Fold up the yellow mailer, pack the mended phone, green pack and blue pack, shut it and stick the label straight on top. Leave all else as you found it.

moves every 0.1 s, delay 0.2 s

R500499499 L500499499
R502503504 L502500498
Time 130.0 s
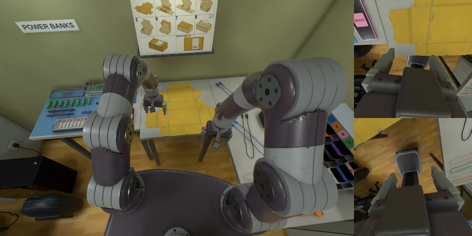C556 R544659321500600500599500487094e549540288 L473675373500600499599500487094e467564328 E507557

R504508511 L504502496
R508515522 L506504494
R512521533 L508506492
R514525540 L510508490
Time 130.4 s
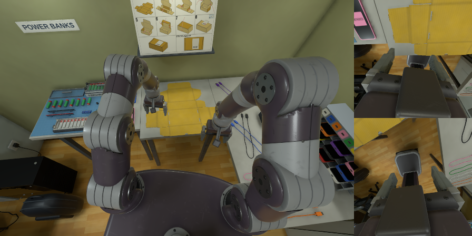C556 R546663326500600499599500487094e549543294 L474676372500600499599500487094e468565328 E507557

R515527543 L512509487
R515527542 L512508488
R515526540 L511507489
R512522534 L509506491
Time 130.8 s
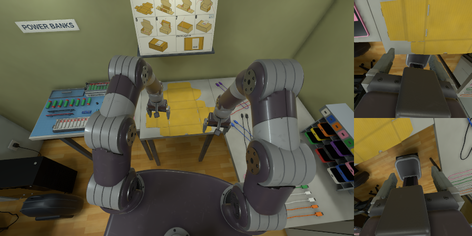C557 R552674344500600499599500487094e553556309 L479680367500600499599500487094e471565327 E507557

R508515524 L506504494501499500500
R505508513 L503502496
R502502504
R500499500501499500500
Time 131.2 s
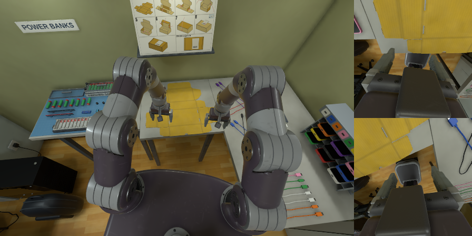C557 R556682354500600499599500487094e555565316 L481682364500600500599500488094e473566326 E507557

hold
hold
L500499499
hold
hold
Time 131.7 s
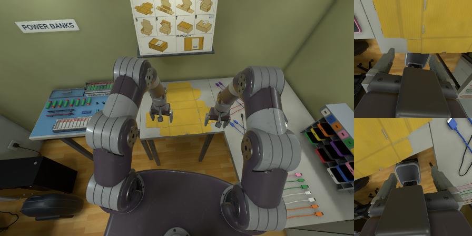C557 R556682355500600500599500488094e555565317 L481682364500600500599500488094e473566327 E507557

R499498498 L500498498
hold
L500499498
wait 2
E498502
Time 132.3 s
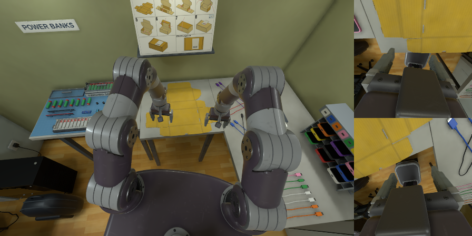C556 R556682355500600500599500488094e555565317 L482682364500600500599500488094e473566326 E507557

E487512
E473525
E469529
hold
hold
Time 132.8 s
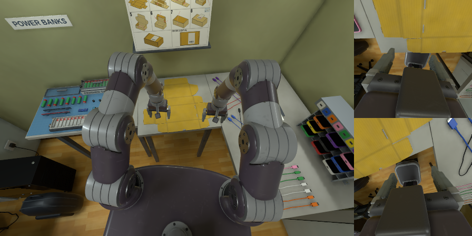C559 R550681358500600500600500492094e551564320 L476681364500600500600500492094e469565326 E505559

hold
hold
hold
hold
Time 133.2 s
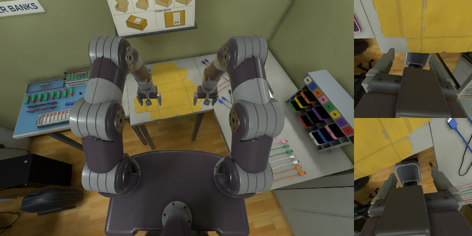C563 R540679362500600500600500500094e544563324 L465679363500600500600500500094e462564324 E500563

hold
B502499501
B510496506
B522492514
B535488523
B545484529
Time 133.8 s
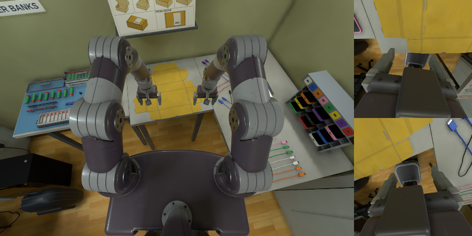C563 R540679364500600500600500500094e545563327 L466679364500600501600500500094e462564327 E500563

B552482533
R501500501 B556481536
B556481536
B552481534
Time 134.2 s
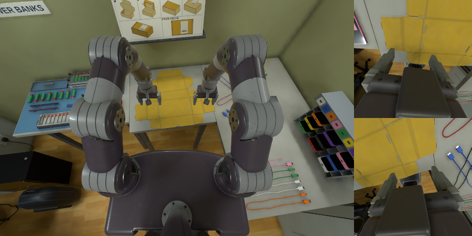C563 R540679363500600500600500500094e544563325 L465679363500600500600500500094e461564324 E500563

B546484530
L499498497 B536487523
B525491516
B512496508
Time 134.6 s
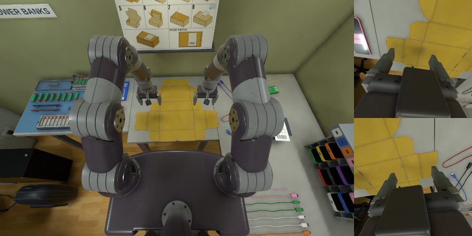C563 R540680361500600499600500500094e543563323 L465679362500600500600500500094e461563322 E500563

hold
hold
hold
hold
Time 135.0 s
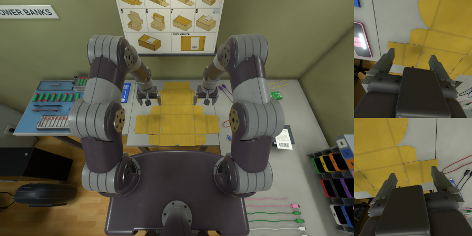C563 R540679362500600500600500500094e544562324 L465679362500600500600500500094e462563324 E500563

hold
hold
hold
hold
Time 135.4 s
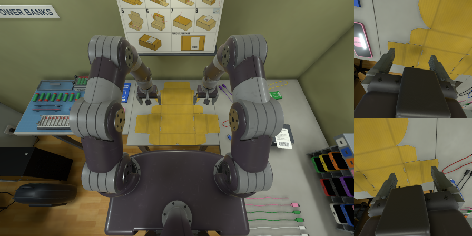C563 R540679362500600500600500500094e544563324 L465679363500600500600500500094e461564324 E500563

hold
R500499500 L500499500
R500499500e500502498 L500499500e500502498
Re501504496 Le499504496
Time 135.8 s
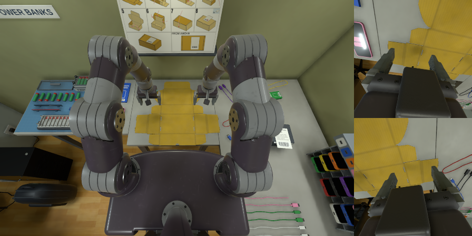C563 R540679363500600500600500500094e544563325 L465679363500600500600500500094e462563324 E500563

R500498498e501505494 L500498498e499505494
Re501505493 Le499505494
Re501506493 Le499506493
Re501507493 Le499507493
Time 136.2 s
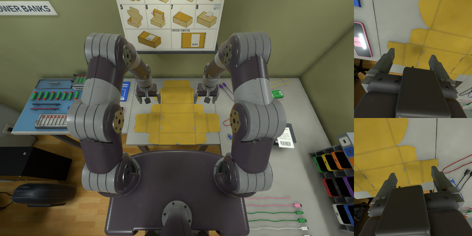C563 R540675362500600500600500500094e544559323 L465675362500600500600500500094e461560322 E500563

Re501507493 Le499507493
Re501507493 Le499507493
Re501507493 Le499507493
Re501508493 Le499508494
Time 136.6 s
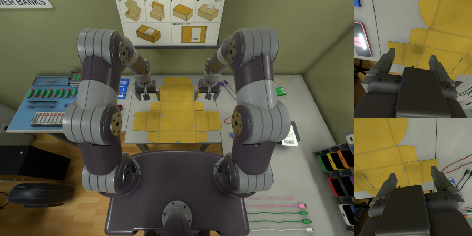C563 R540668363500600500600500500094e545555319 L465668363500600500600500500094e461556319 E500563

Re501508494 Le499508494
Re501508494 Le499508494
R500500499e501508494 Le499508494
Re501508494 L500500499e499509495
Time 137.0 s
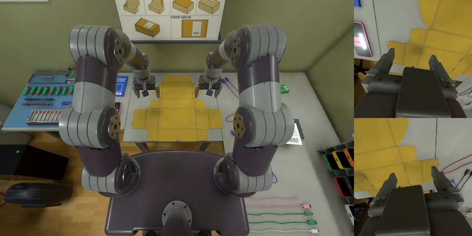C563 R540661363500600500600500500094e545551316 L465661363500600500600500500094e461552316 E500563

Re501508494 Le499509494
Re501508494 L500500499e499509494
Re500507496 Le499507496
hold
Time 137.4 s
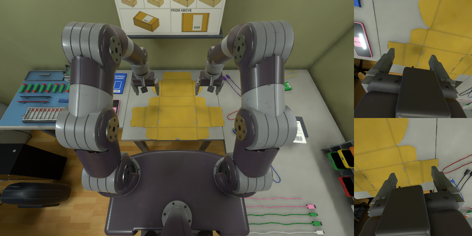C563 R540654363500600500600500500094e545548312 L465654363500600500600500500094e460548312 E500563

hold
hold
hold
hold
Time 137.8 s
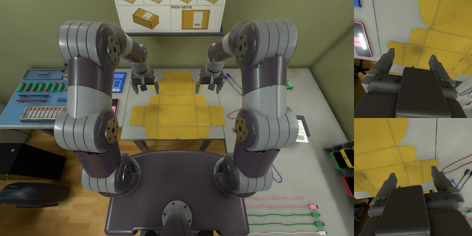C563 R540652363500600500600500500094e545547312 L465653363500600500600500500094e460548312 E500563

R493507500500500502460 L497506501500500500460
R484515503500500504460 L493515503500500500460
R473525507500500505460 L489525505500500500460
R466532508500500507460 L486532507500500500460
R462535509501500508460 L484535508500500500460
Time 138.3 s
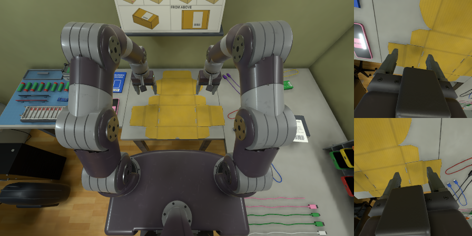C563 R537656364497600500600503500055e544549314 L464656364500600500600500500061e460550314 E500563

R463534509501500508483 L485535508501500500477
R471532506501500507500 L490532505
R481530504501500505500 L495528502
R491521502501500503500 L498519500
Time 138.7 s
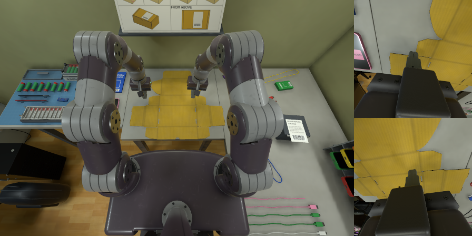C563 R521672368486599499599514500000e537563324 L457672367500600500600500500000e456562323 E500563

R497512500 L500511499
R500507499 L501507499
R500505499 L501504499
L500502499
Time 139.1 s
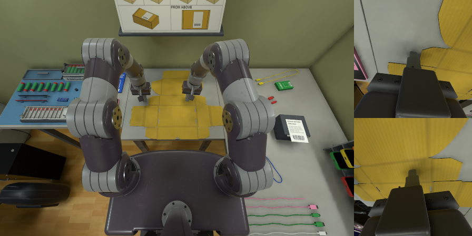C563 R517680368483599500599517500000e536568326 L457680368500600500600500500000e456567326 E500563

hold
hold
R500504499 L500500498
L501499497
L504499497
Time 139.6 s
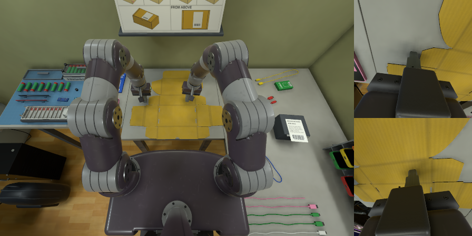C563 R517680369483599500599517500000e536569327 L457681368500600500600500500000e456567327 E500563

L507499499
L508499500
L508499500
hold
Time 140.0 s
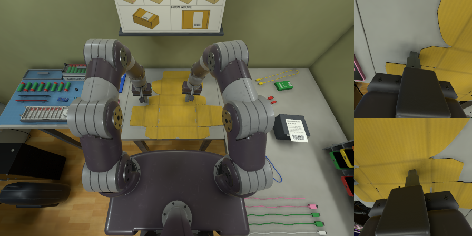C563 R517680369483599500599517500000e536569327 L458680368500600500600500500000e457567327 E500563

R500504499
hold
hold
L502495500
L503491500500500498500
